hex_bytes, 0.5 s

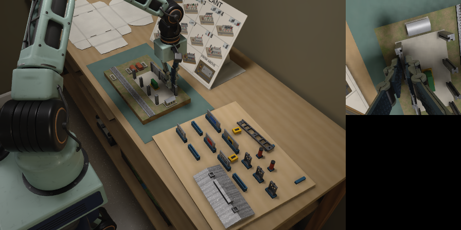R -22 800 913, 0 100 0, -84 0 -54, 9. Base. Camera 871, -2 73 68, 100 2 0

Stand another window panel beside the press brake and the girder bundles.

8F7818619800800800E9B800800800
